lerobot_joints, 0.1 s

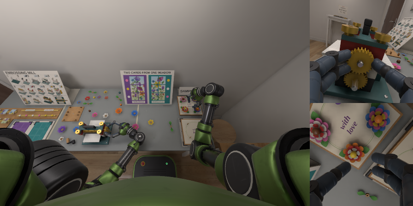R joints 16 10 115 32 -98 137, 526 -284 132, 0 0 -100, -76 -65 0, 31, tips 0 -25 145, 12 24 147, -12 23 146. L joints -31 -21 99 -97 -84 -161, 338 331 87, -4 100 0, 99 3 13, 29, tips 0 23 145, 12 -23 146, -12 -22 146. Torso joints 609. Base. Head 0 57. Camera 102 0 801, 54 0 -84, 0 -100 0
{"right_j1.pos": 15.5, "right_j2.pos": 10.2, "right_j3.pos": 115.2, "right_j4.pos": 32.5, "right_j5.pos": -98.4, "right_j6.pos": 136.9, "right_grip.pos": 25, "right_thumb_x.pos": 0.0, "right_thumb_y.pos": -24.8, "right_thumb_z.pos": 145.1, "right_index_x.pos": 11.5, "right_index_y.pos": 23.7, "right_index_z.pos": 146.5, "right_middle_x.pos": -11.5, "right_middle_y.pos": 23.5, "right_middle_z.pos": 146.4, "left_j1.pos": -30.6, "left_j2.pos": -21.2, "left_j3.pos": 98.7, "left_j4.pos": -96.6, "left_j5.pos": -84.2, "left_j6.pos": -161.1, "left_grip.pos": 23, "left_thumb_x.pos": 0.0, "left_thumb_y.pos": 23.4, "left_thumb_z.pos": 144.7, "left_index_x.pos": 11.5, "left_index_y.pos": -23.2, "left_index_z.pos": 146.4, "left_middle_x.pos": -11.5, "left_middle_y.pos": -22.5, "left_middle_z.pos": 146.0, "t1.pos": 608.8, "forward.pos": 0.0, "left.pos": 0.0, "turn_left.pos": 0.0, "pan.pos": 0.0, "tilt.pos": 57.3}

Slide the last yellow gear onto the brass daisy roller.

{"right_j1.pos": 15.6, "right_j2.pos": 10.2, "right_j3.pos": 115.2, "right_j4.pos": 32.5, "right_j5.pos": -98.4, "right_j6.pos": 136.9, "right_grip.pos": 25, "right_thumb_x.pos": 0.0, "right_thumb_y.pos": -24.9, "right_thumb_z.pos": 145.0, "right_index_x.pos": 11.5, "right_index_y.pos": 24.3, "right_index_z.pos": 146.5, "right_middle_x.pos": -11.5, "right_middle_y.pos": 24.2, "right_middle_z.pos": 146.3, "left_j1.pos": -29.3, "left_j2.pos": -21.8, "left_j3.pos": 98.8, "left_j4.pos": -97.5, "left_j5.pos": -82.6, "left_j6.pos": -160.6, "left_grip.pos": 11, "left_thumb_x.pos": 0.0, "left_thumb_y.pos": 8.9, "left_thumb_z.pos": 140.3, "left_index_x.pos": 11.5, "left_index_y.pos": -10.7, "left_index_z.pos": 142.6, "left_middle_x.pos": -11.5, "left_middle_y.pos": -11.0, "left_middle_z.pos": 142.8, "t1.pos": 608.8, "forward.pos": 0.0, "left.pos": -0.1, "turn_left.pos": 0.0, "pan.pos": 0.0, "tilt.pos": 57.3}
